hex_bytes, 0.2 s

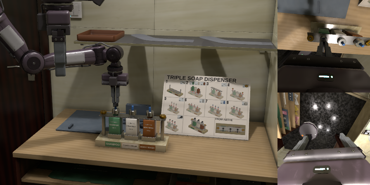R -172 183 859, 0 100 0, 16 0 -99, 110. L -100 514 1663, 1 100 -1, 98 -1 -20, 6. Base. Camera 721, 0 28 96, 100 -1 0

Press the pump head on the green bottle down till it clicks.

7F38067FE8008008000007FD7F6862800800800ED0800800800
